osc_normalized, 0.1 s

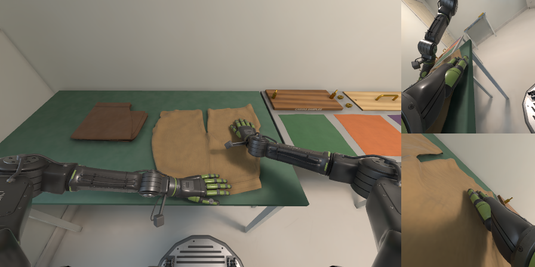R 587 -197 720, 30 -3 -95, 95 1 30, 30, tips 56 104 74, 27 144 97, 5 154 101, -18 145 97, -40 122 85. L 304 -15 713, 4 -37 -93, -12 92 -37, 30, tips 55 -104 74, 27 -143 96, 4 -154 101, -18 -145 98, -40 -123 85. Base. Head 0 48. Camera 99 0 1312, 67 0 -74, 0 -100 0

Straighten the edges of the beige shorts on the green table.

[0.027, -0.009, 0.000, 0.000, 0.000, 0.000, 0.42, 0.000, 0.000, 0.000, 0.000, 0.000, 0.000, 0.000, 0.000, 0.000, 0.000, 0.000, 0.000, 0.000, 0.000, 0.000, 0.000, 0.000, 0.000, 0.000, 0.000, 0.000, 0.69, 0.000, 0.000, 0.000, 0.000, 0.000, 0.000, 0.000, 0.000, 0.000, 0.000, 0.000, 0.000, 0.000, 0.000, 0.000, 0.000, 0.000, 0.000, 0.000, 0.000]
